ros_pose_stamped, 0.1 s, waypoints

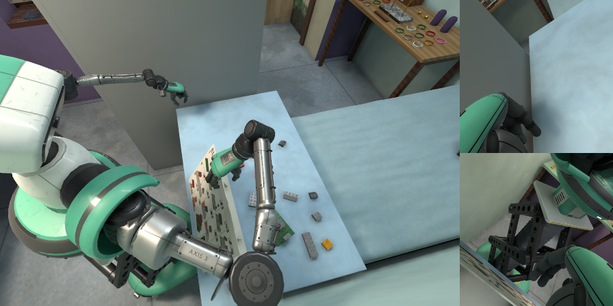R 270 -308 1059, 0 1 -100, -77 64 1, 44, tips 15 17 124, 23 76 125, 7 77 126, -10 40 65, -21 39 59. L 606 200 868, 0 0 -100, -88 47 0, 14, tips 15 -27 124, 15 -67 125, 7 -43 74, -10 -40 66, -21 -39 60. Base. Camera 39 -489 1697, 44 30 -85, 53 -85 -3
right_pose: {position: {x: 0.2699, y: -0.3084, z: 1.0589}, orientation: {x: -0.422, y: 0.907, z: 0.004, w: 0.001}}
right_gripper: {position: 0.0444}
right_thumb: {thumb_x: 0.0150, thumb_y: 0.0172, thumb_z: 0.1244}
right_index: {index_x: 0.0235, index_y: 0.0765, index_z: 0.1252}
right_middle: {middle_x: 0.0068, middle_y: 0.0767, middle_z: 0.1257}
right_ring: {ring_x: -0.0101, ring_y: 0.0398, ring_z: 0.0655}
right_little: {little_x: -0.0214, little_y: 0.0390, little_z: 0.0592}
left_pose: {position: {x: 0.6062, y: 0.1999, z: 0.8679}, orientation: {x: -0.514, y: 0.858, z: 0.002, w: 0.000}}
left_gripper: {position: 0.0137}
left_thumb: {thumb_x: 0.0150, thumb_y: -0.0266, thumb_z: 0.1243}
left_index: {index_x: 0.0151, index_y: -0.0671, index_z: 0.1251}
left_middle: {middle_x: 0.0065, middle_y: -0.0435, middle_z: 0.0737}
left_ring: {ring_x: -0.0097, ring_y: -0.0403, ring_z: 0.0661}
left_little: {little_x: -0.0210, little_y: -0.0389, little_z: 0.0595}
base: {forward: 0.0000, left: 0.0000, turn_left: 0.000}

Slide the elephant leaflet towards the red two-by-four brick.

right_pose: {position: {x: 0.2700, y: -0.3083, z: 1.0412}, orientation: {x: -0.403, y: 0.913, z: 0.049, w: -0.022}}
right_gripper: {position: 0.0445}
right_thumb: {thumb_x: 0.0152, thumb_y: 0.0169, thumb_z: 0.1247}
right_index: {index_x: 0.0235, index_y: 0.0768, index_z: 0.1253}
right_middle: {middle_x: 0.0068, middle_y: 0.0766, middle_z: 0.1257}
right_ring: {ring_x: -0.0102, ring_y: 0.0399, ring_z: 0.0656}
right_little: {little_x: -0.0211, little_y: 0.0391, little_z: 0.0592}
left_pose: {position: {x: 0.6063, y: 0.2000, z: 0.8673}, orientation: {x: -0.515, y: 0.857, z: 0.000, w: 0.001}}
left_gripper: {position: 0.0128}
left_thumb: {thumb_x: 0.0151, thumb_y: -0.0265, thumb_z: 0.1243}
left_index: {index_x: 0.0150, index_y: -0.0673, index_z: 0.1251}
left_middle: {middle_x: 0.0065, middle_y: -0.0436, middle_z: 0.0739}
left_ring: {ring_x: -0.0098, ring_y: -0.0406, ring_z: 0.0654}
left_little: {little_x: -0.0212, little_y: -0.0393, little_z: 0.0592}
base: {forward: 0.0000, left: -0.0004, turn_left: 0.000}
